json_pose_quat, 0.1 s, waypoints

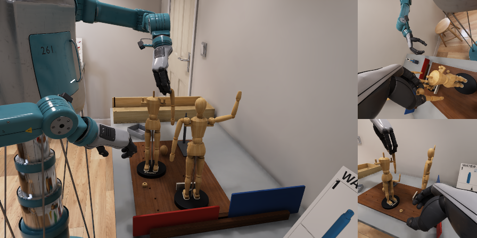R 345 -133 982, -19 54 -82, 94 34 0, 33, tips 15 23 125, 24 71 126, 6 71 125. L 432 114 1102, 32 13 -94, -4 99 12, 10, tips 15 -32 124, 24 -58 125, 6 -57 125. Base. Camera 585 -727 1333, -12 92 -36, 99 15 6
{"right": {"position": [0.345, -0.133, 0.982], "rotation": [0.245, -0.549, -0.780, -0.172], "gripper": 0.033, "thumb": [0.015, 0.023, 0.125], "index": [0.024, 0.071, 0.126], "middle": [0.006, 0.071, 0.125]}, "left": {"position": [0.432, 0.114, 1.102], "rotation": [0.161, -0.012, 0.985, 0.065], "gripper": 0.010, "thumb": [0.015, -0.032, 0.124], "index": [0.024, -0.058, 0.125], "middle": [0.006, -0.057, 0.125]}, "base": [0.000, 0.000, 0.000]}

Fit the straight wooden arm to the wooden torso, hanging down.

{"right": {"position": [0.345, -0.134, 0.982], "rotation": [0.245, -0.550, -0.780, -0.171], "gripper": 0.034, "thumb": [0.015, 0.022, 0.125]}, "left": {"position": [0.425, 0.103, 1.090], "rotation": [0.158, -0.039, 0.985, 0.065], "gripper": 0.000, "thumb": [0.016, -0.044, 0.121], "index": [0.022, -0.049, 0.122], "middle": [0.006, -0.053, 0.124]}, "base": [0.000, 0.000, -0.001]}
